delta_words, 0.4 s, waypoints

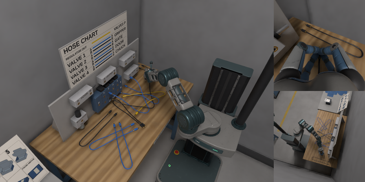R 125 1081 1351, 5 59 81, 67 57 -47, 9, tips 0 -11 151, 6 0 148, 0 17 154, -15 0 153. Base. Camera 1146, 1 69 73, 100 -1 0

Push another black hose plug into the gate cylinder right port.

R left 24 up 32 near 16 tipnear 1 ccw 24 close 9t500510493i485500490m500472481r526500483 B500500500
